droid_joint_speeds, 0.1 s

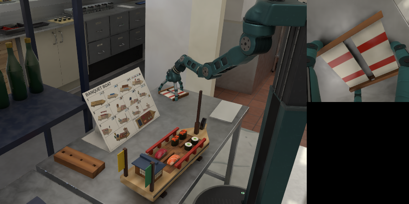R joints 60 44 47 31 -64 127, 406 -475 13, 0 0 -100, -97 26 0, 148, tips 0 -90 149, 74 43 151, -77 45 149. Torso joints 664. Base. Camera 449 1231 831, 4 -89 -46, -100 -6 2

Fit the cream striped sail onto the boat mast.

[0.00, 0.00, -0.01, 0.00, 0.01, 0.00, 0.04, 0.000, 0.010, -0.001, -0.014, -0.012, 0.005, 0.015, -0.008, 0.003, 0.000, 0.000, 0.000, 0.00]
